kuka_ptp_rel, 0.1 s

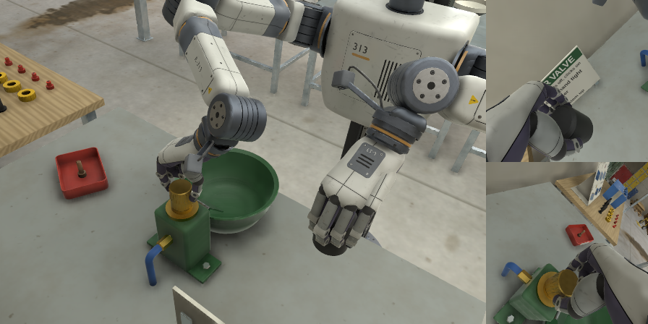R joints 110 21 -114 85 86 -104 137, 595 -173 975, 0 0 -100, 19 -98 0, 24, tips 16 20 124, 14 74 126, 7 44 64, -10 42 57, -22 41 52. L joints 105 41 -85 107 74 -80 58, 567 116 1072, 0 0 -100, -99 17 0, 47, tips 15 -13 124, 21 -75 125, 4 -76 125, -12 -68 122, -28 -70 110. Torso joints 635. Base. Camera 962 214 1508, -63 -42 -65, -59 81 5

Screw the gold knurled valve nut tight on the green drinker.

R: PTP_REL {A1 1.49, A2 2.76, A3 -0.96, A4 4.76, A5 -3.70, A6 5.66, A7 -7.76}
R: GRIP(27.4)
R: SET_thumb({thumb_x -0.2, thumb_y -2.3, thumb_z -0.5})
R: SET_index({index_x -0.1, index_y 3.0, index_z 0.1})
L: PTP_REL {A1 -0.08, A2 0.24, A3 0.02, A4 0.04, A5 0.02, A6 0.13, A7 -0.15}
L: GRIP(32.1)
